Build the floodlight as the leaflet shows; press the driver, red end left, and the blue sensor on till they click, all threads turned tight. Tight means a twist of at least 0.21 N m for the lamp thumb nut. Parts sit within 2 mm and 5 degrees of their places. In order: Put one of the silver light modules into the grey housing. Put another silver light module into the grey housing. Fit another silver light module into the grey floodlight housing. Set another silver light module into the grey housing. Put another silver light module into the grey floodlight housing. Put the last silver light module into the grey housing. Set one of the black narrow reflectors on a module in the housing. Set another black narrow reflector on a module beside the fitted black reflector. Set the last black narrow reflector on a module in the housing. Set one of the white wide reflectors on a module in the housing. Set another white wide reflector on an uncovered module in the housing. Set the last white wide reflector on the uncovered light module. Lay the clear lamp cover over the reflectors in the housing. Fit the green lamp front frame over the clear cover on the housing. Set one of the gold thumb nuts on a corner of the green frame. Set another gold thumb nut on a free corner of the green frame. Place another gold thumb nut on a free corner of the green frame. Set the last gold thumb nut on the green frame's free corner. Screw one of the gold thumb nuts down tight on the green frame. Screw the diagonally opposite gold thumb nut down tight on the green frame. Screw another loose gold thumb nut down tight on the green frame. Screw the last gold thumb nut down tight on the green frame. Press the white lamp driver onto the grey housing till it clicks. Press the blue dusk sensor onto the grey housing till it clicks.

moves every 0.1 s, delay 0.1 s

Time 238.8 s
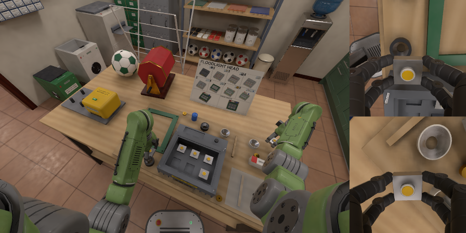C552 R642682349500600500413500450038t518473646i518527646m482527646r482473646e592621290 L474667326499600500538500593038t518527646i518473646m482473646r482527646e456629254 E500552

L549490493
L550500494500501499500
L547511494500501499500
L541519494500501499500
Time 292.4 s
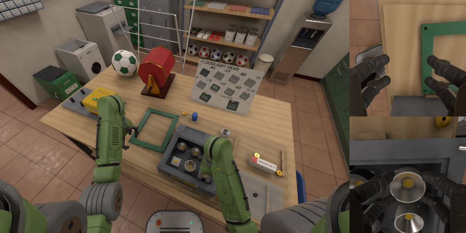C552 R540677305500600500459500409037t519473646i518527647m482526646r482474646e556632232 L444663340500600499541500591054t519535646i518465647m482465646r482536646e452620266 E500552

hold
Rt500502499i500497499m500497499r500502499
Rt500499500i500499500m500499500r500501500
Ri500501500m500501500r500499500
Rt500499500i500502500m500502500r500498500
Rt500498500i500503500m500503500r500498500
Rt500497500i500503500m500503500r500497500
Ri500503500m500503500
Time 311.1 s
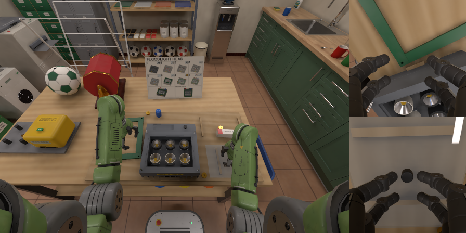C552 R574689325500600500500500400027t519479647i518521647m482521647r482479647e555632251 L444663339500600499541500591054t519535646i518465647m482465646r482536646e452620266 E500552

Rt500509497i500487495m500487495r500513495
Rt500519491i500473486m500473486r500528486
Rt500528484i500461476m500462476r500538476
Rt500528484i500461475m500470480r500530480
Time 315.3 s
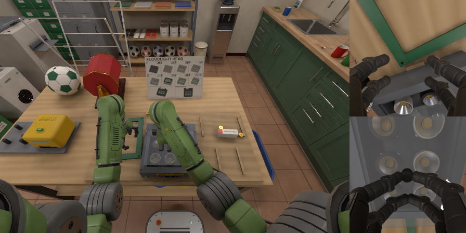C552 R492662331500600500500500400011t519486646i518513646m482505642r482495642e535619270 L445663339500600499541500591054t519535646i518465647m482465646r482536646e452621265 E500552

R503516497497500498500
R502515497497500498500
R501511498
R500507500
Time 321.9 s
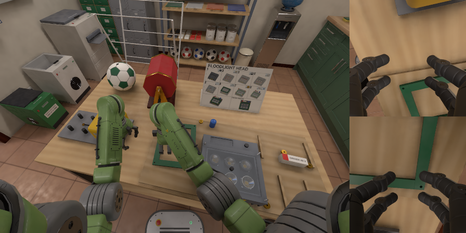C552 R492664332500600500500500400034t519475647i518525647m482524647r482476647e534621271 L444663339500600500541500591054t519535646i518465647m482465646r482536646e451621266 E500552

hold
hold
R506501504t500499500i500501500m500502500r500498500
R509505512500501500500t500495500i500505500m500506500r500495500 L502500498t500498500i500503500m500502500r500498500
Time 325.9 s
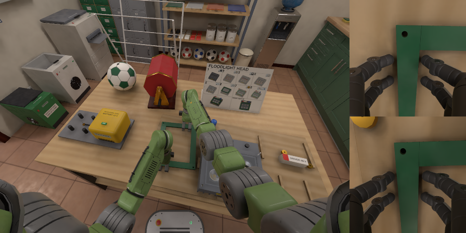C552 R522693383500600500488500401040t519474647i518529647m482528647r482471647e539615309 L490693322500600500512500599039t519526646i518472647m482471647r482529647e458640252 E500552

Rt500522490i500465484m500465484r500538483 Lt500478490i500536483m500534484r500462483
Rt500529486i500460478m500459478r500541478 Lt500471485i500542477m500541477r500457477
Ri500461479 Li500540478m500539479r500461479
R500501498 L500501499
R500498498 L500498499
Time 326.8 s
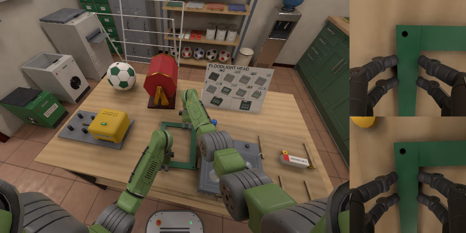C552 R522692382500600500488500401025t519479645i518521645m482521645r482479645e539616306 L490692320500600500512500599025t519521645i518479645m482480645r482521645e458639251 E500552

R501455498 L500456498
R500453499 L500454499
R500453500 L500453500
R500459500 L501459500
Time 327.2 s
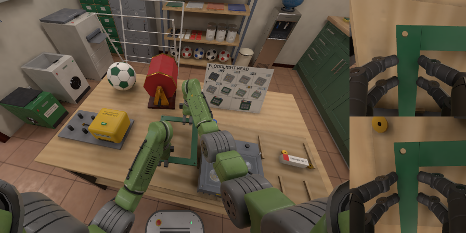C552 R522674382500600501488501401025t519479645i518521645m482521645r482480645e539612306 L490674321500600500512500599025t519521645i518479645m482480645r482521645e458633253 E500552

R501469499 L501469499
R501480498 L500481499
L500491498
R500496499
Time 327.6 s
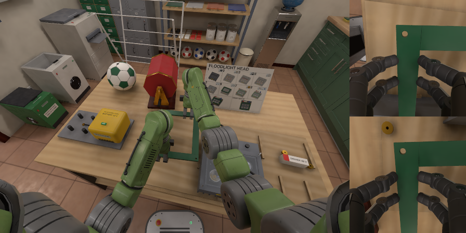C552 R522661382500600500488500401025t519479645i518521645m482521645r482479645e539607306 L490661321500600500512500599025t519521645i518479645m482480645r482521645e459624254 E500552

hold
hold
hold
hold
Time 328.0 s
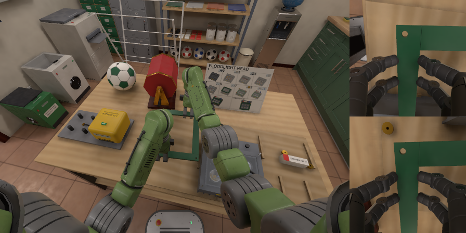C552 R522661382500600500488500401025t519480645i518521645m482521645r482480645e539607306 L490661321500600500512500599025t519521645i518479645m482480645r482521645e459624254 E500552

R500497498
hold
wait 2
B500498496
B500494485
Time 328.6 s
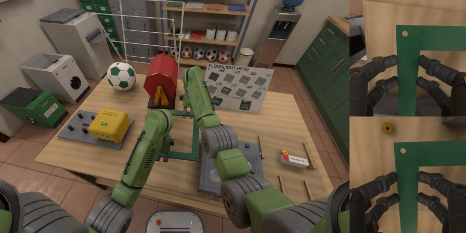C552 R522661382500600500488500401025t519479645i518521645m482521645r482480645e539607306 L490661321500600500512500599025t519521645i518479645m482480645r482521645e459624254 E500552

B500487469
B499480453
B499474440
B498471432
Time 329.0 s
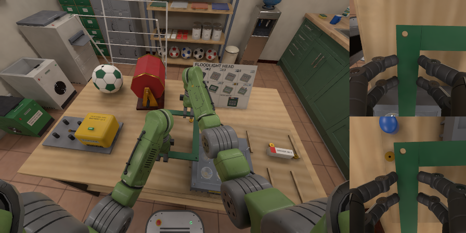C552 R523661382501600500488500401025t519479645i518521645m482521645r482480645e538607307 L491661320500600500512500599025t519521645i518479645m482480645r482521645e460624253 E500552

B498469428
B498470429
B498473435
B499477444
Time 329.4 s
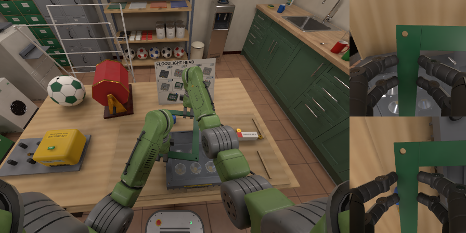C552 R522661381500600500488500401025t519479645i518521645m482521645r482480645e534607306 L490661320499600500512500599025t519521645i518479645m482480645r482521645e456624253 E500552

B499482458
B500489474
hold
hold
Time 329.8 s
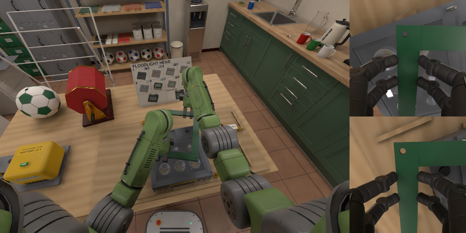C552 R521661382499600500488500401025t519479645i518521645m482521645r482480645e537607307 L489661321499600500512500599025t519521645i518479645m482480645r482521645e457624254 E500552

hold
hold
hold
hold
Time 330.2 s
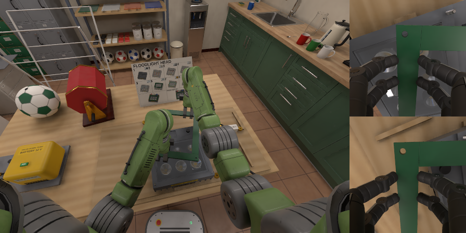C552 R523661382500600500488500401025t519479645i518521645m482521645r482480645e540607306 L491661320500600500512500599025t519521645i518479645m482480645r482521645e460624254 E500552

hold
hold
hold
hold
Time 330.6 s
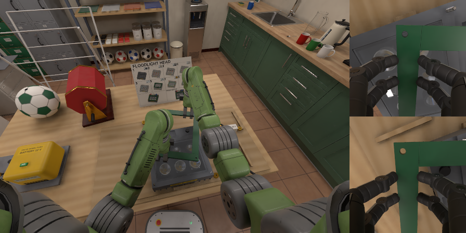C552 R522661382500600500488500401025t519479645i518521645m482521645r482480645e538607306 L490661321500600500512500599025t519521645i518479645m482480645r482521645e459624254 E500552

R502498495500502500500 L497498498500502500500
R506498491500505500500 L495498497500505500500
R511498484500510500500 L491498496500509500500
R514497478500513500500 L488498496500513500500
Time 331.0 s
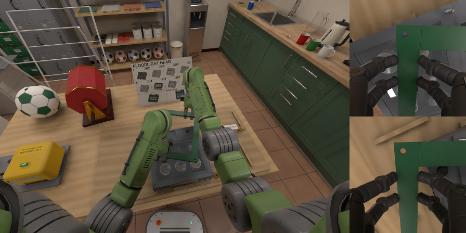C552 R523661380500600500485500401025t519479645i518521645m482521645r482480645e540608305 L489661320500600500516500599025t519521645i518479645m482480645r482521645e459624254 E500552

R516498474500515500500 L486498496500516500500m500539478r500462480
R516498472500516500500 L486498497501516500500
R516499471499517500500 L486499498501516500500
R515499470499517500500 L487499500500517501500
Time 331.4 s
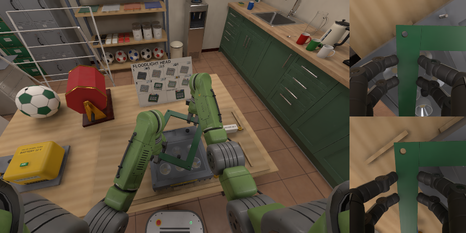C552 R529661371500600501465501406025t519479645i518521645m482521645r482479645e543614296 L483661319500600500536500593025t519520645i518479645m482480645r482521645e457622251 E500552

R514499469499517500500 L488498501500517501500
R513499469499517500500t499528486i500462480m500462480r500539478 L489498501500516500500
R512499468499517500500 L490498501500516500500
R510499467499517500500 L491498502500517500500e500500502
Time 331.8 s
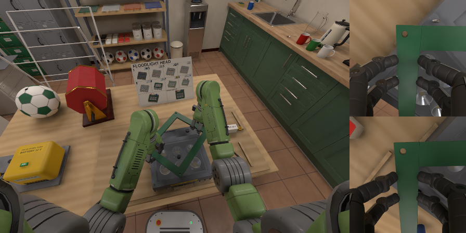C552 R535661359500600501443501418025t519479645i518521645m482521645r482479645e547619285 L478661320500600500558500582025t519521645i518479645m482480645r482521645e456621250 E500552

R509499466499517500500e505503471 L492498503500517500500e500503503
R508499466499516500500 L493498503500516500500e500500503
R507499465499517500500 L494498504500516501500e500498504
R506499465499517500500 L495499504501517501500e501500504
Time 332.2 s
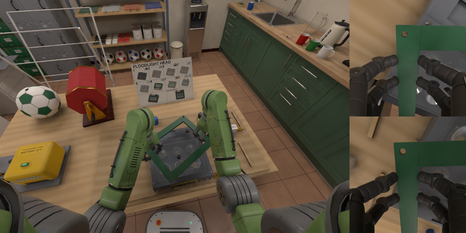C552 R540661344500600501423500437025t518480645i518521645m482521645r482480645e549622272 L474661322500600500578500563025t519520645i518479645m482480645r482521645e456621251 E500552

R505499465499517500500 L497499504501517500500
R504499465499516500500 L498498505500516500500
R502499464499516500500 L499498505500516500500
R501500465499516500500 L500498505500516500500e502502507
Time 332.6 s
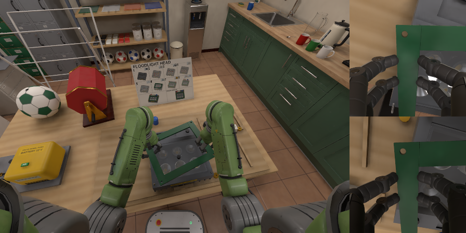C552 R542661330500600501410500457025t518480645i518521645m482521645r482480645e551624259 L473661325500600500591500542025t519521645i518479645m482480645r482521645e456621252 E500552

R500501468499515500500e503496471 L501500504500515500500e501505505
R499503473499513500500e503497475 L501502503500512500500e501503505
R499505482499508500500e502499483 L501504502501508500500
R499508489499504500500e501502491 L501508500500504500500
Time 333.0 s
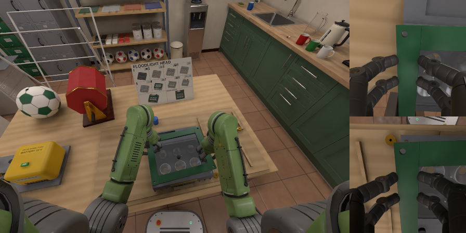C552 R542662318500600501403500477025t518480645i518521645m482521645r482480645e553624247 L473662327500600500597500524025t519521645i518479645m482480645r482521645e457621255 E500552

R500506495e501500496 L500505500
R500504498e500499498 L500503500
R500502499 L500501499
L500500498501500500500
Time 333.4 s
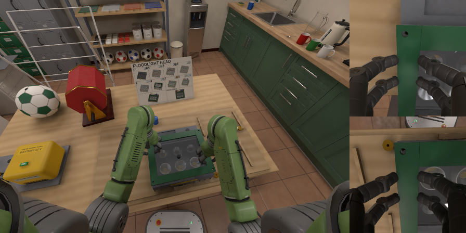C552 R542664317500600500402500479025t518480645i518521645m482521645r482480645e553624244 L474664327500600500598500521025t519521645i518479645m482480645r482521645e457622255 E500552

hold
hold
hold
hold
R500500498500500500500 L500499500
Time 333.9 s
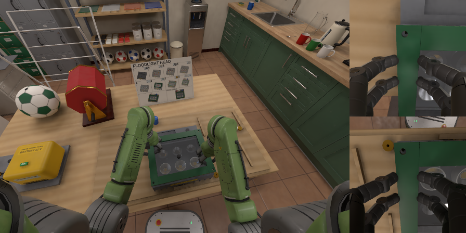C552 R542664317500600500402500479025t518480645i518521645m482521645r482480645e553624244 L474664327500600500598500521025t519521645i518479645m482480645r482521645e457623255 E500552

R501502498 L501501500500501500500
R501504498 L501504500
R500505498500500500500 L501505499
R500504499 L500504499
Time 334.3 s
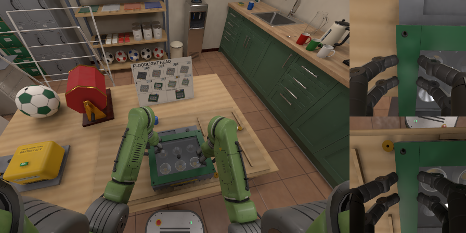C552 R542665317500600500402500479025t518480645i518521645m482521645r482480645e553625243 L474665327500600500598500520025t519520645i518479645m482480645r482521645e457623255 E500552

R500504499 L500503499
hold
hold
hold
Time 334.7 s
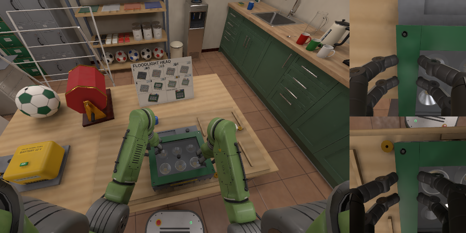C552 R542667317500600500402500479025t518480645i518521645m482521645r482480645e553626243 L474667327500600500598500520025t519520645i518479645m482480645r482521645e457624255 E500552

hold
L500499498
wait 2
L500498498
hold
Li500540477r500462481
L500499499
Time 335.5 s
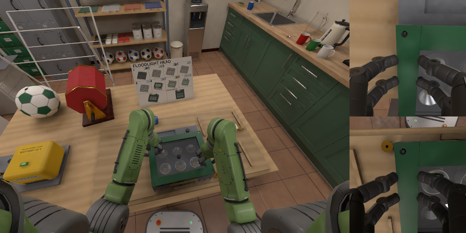C552 R542667316500600500402500479025t518480645i518521645m482521645r482480645e553626243 L474667327500600500598500520025t519520645i518479645m482480645r482521645e457625254 E500552

R500502499 L500502499
R500505499 L500505499
R500507499 L500507499
R500507499t501528486i499461479m499461479r499539477 L500507499
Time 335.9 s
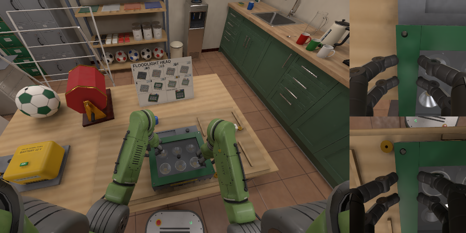C552 R542669317500600500402500479025t518480645i518521645m482521645r482480645e553627243 L474669327500600500598500520025t519520645i518479645m482480645r482521645e457625254 E500552

R499506498 L500505499
R499504498t500522490i499470486m499469486r499531484 L500504498t499478491i500532485m500531485r500470487
R500501499t499508498i500489497m500489497r500512497 Lt500492497i500512496m500511496r500489497
R500499499t499500500i500500501m500501500r500500501 Lt500501500i500500501m500500501r500501500
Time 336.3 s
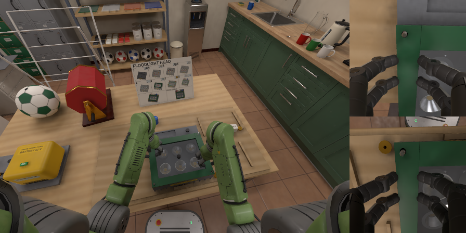C552 R542672316500600500402500479026t519479645i518521645m482521645r482479645e553629242 L474672327500600500598500520026t519521645i518479645m482479645r482521645e456627254 E500552

Rt500499500i500501500m500501500r500499500 L500499499t500501500i500499500m500499500r500501500
Rt500499499i500501499m500501499r500499499 Lt500501500i500499500m500499500r500501500
Rt500498499i500502499m500501499r500499499 Lt500502500i500499499m500499499r500501500
Rm500501500
Rr500499500
Rt500501500 Lt500499500
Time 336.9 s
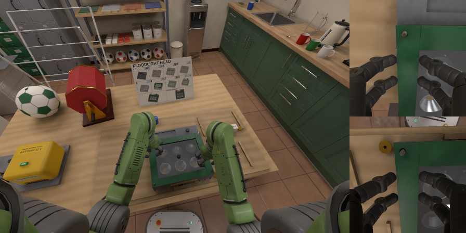C552 R542672317500600500402500479033t518476645i518525645m482524646r482476645e553629243 L474672327500600500598500520033t519525645i518476645m482476645r482524646e456627254 E500552

Rt500501500
R500499499 L500499499
hold
R500498499
L500499499
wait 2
R501493501 L500493500500499500500
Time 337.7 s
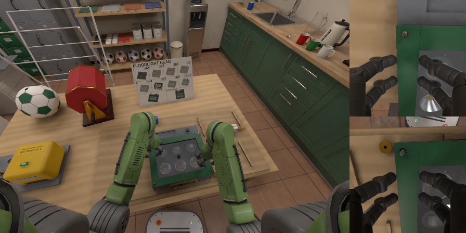C552 R542671317500600500402500479033t518476645i518525645m482525646r482476645e553629243 L474672327500600500598500520032t519523645i518476645m482476645r482524646e456627254 E500552

R502487504t500496502i500502501m500501501r500498501 L499487502500498500500t500499500i500502500m500502500r500499500
R507484515t500500501i500497500m500496500r500503500 L497482509500495500500i500501500m500500501r500501500
R513485528t500499501i500501501m500501501r500498501 L494481517500492500500t500501501i500499501m500499501
R518490541 L492485526500487500500t500502501i500498501m500498501
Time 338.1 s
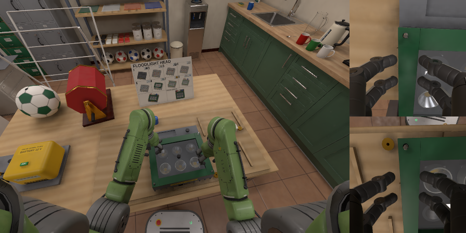C552 R543668318500600500402500479035t518474646i518525646m482525646r482475646e553626246 L474668328500600500597500522030t519523645i518477645m482477645r482524646e457625257 E500552

R522497549 L490490533500483500500t500503501i500498501m500498501r500501501
R524504552 L489494536500482500500
R524507552 L490496536500482500500r500501500
R524509550 L489501535501482500500i500499500m500499500
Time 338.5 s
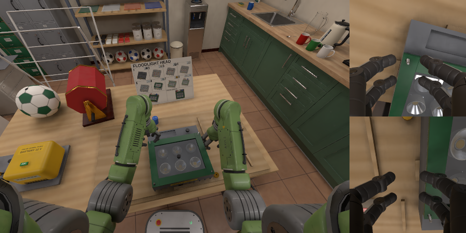C552 R552666339500600499402499479035t518475646i518526646m482525647r482474647e553624265 L470663342500600499590500544034t519525646i518475646m482475647r482525647e458621269 E500552

R523511549 L489504534501482500500
R523513550 L489508534501481500500
R523513550 L489510535501481500500
R523513551 L489511536501482500500
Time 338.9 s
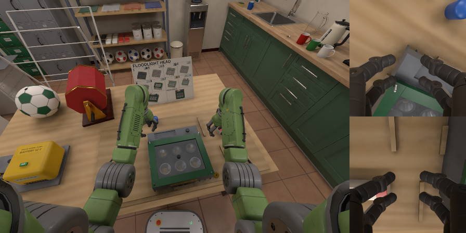C552 R562671360500600498402499479035t518475646i518526646m482526647r482474647e556622285 L465664357500600499575501566035t519526647i518474646m482474647r482526646e458621283 E500552

R522514550 L489511536501482500500
R521516546 L489511535502482500500
R518518539 L489512534502482500500
R512516526 L490513532502482500500
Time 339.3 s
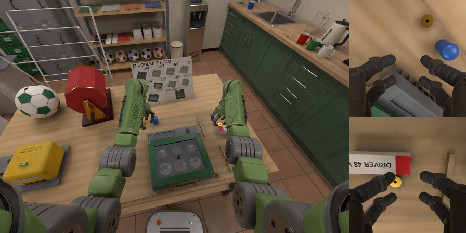C552 R571677380500600498402499479035t518475646i518526646m482526647r482474647e561615304 L460669372500600499555501584036t519526647i518474646m482474647r482526646e456620296 E500552

R506513514 L491514530502483500500
R502508505 L493519522502487500500
L495523514501492500500
L498521506
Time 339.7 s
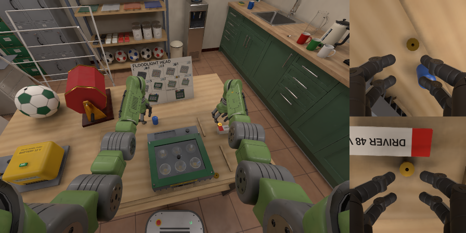C552 R575683388500600499402499479035t518475646i518526646m482526647r482474647e563609313 L457676384500600499534501594036t519526647i518474646m482474647r482526646e455615307 E500552

L499516501502499500500
L500509498
hold
hold
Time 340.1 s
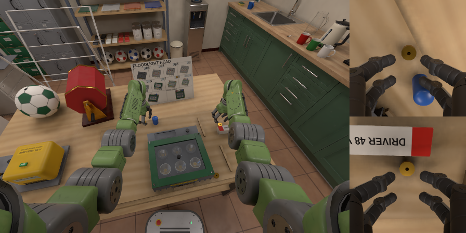C552 R575683389500600500402500479035t518475646i518526646m482526647r482474647e563610312 L456683386500600500531500595036t519526647i518474646m482474647r482526646e455616309 E500552

hold
R499503498 L500504499
R500508498 L501509499
R500513498e500494504 L501513499
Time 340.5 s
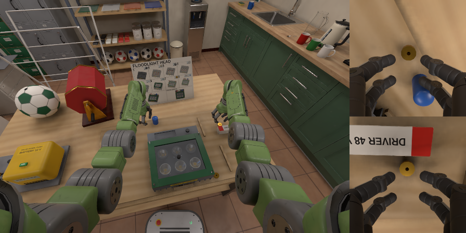C552 R575683389500600500402500479035t518475646i518526646m482526647r482474647e563610313 L456683387500600500531500595036t519526647i518474646m482474647r482526646e455616309 E500552

R500515498 L500515499
R500514498 L500515499
R499512497 L500512498
R499506498 L500506498
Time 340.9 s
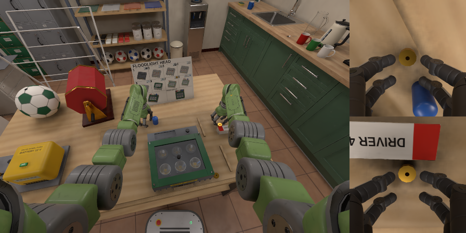C552 R575690389500600500402500479035t518475646i518526646m482526647r482474647e564609314 L456690387500600500531500595036t519526647i518474646m482474647r482526646e455616310 E500552

hold
hold
Rt500502500i500498500m500497500r500503500 Lt500497500i500502500m500503500r500498500
Rt500508500i500492500m500494500r500508500 Lt500495500i500508500m500505500r500492500
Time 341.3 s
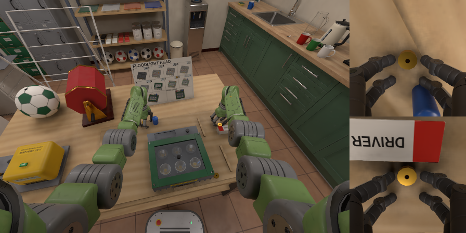C552 R575692389500600500402500479035t518475646i518526646m482526647r482474647e564609314 L456692387500600500531500595036t519526647i518474646m482474647r482526646e455616310 E500552

Rt500504500i500491500r500505500 Lt500495500i500510500m500505500r500490500
Rt500504500i500495500m500494500r500505500 Lt500495500i500505500m500505500r500496500
Rt500501500i500499500m500498500r500501500 Lt500495500i500499500m500505500r500496500
Rt500512496i500483494m500484494r500517494 Lt500499500i500502500m500501500r500499500
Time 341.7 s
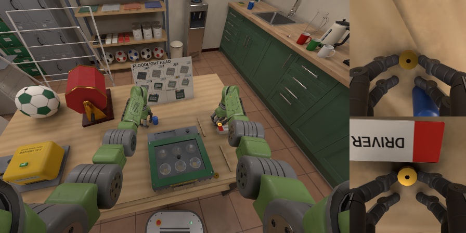C552 R575692389500600500402500479025t518479647i518520647m482520647r482480647e564609314 L456692387500600500531500595025t519521647i518480647m482479647r482518646e455616310 E500552

Rt500523490i500468484m500470484r500531485 Lt500489496i500519493m500515494r500484494
Rt500527486i500462478m500466479r500534480 Lt500480491i500534484m500528486r500471486
Rt500524488i500466482m500481489r500519489 Lt500477489i500535481m500529484r500471484
Rt500523490i500468484m500483491r500517491 Lt500477490i500532484m500517491r500483491
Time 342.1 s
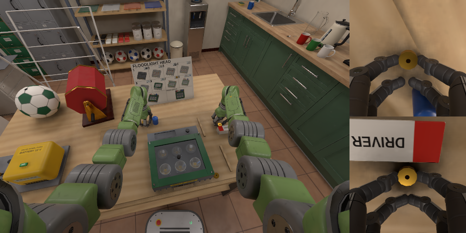C552 R575692389500600500402500479021t518481646i518518646m482505641r482495641e564609314 L456692387500600500531500595022t519519647i518481647m482489644r482509643e455616310 E500552

Rt500522491i500469486m500484493r500515493 Lt500480492i500528488m500513495r500487494
Rt500521491i500470486m500485493r500514493 Lt500482493i500525490m500511496r500490496
Rt500520492i500471487m500486493r500513493 Lt500484494i500524491m500509497r500492497
Rt500518493i500473488m500488494r500512494 Lt500486495i500522492m500507497r500493497
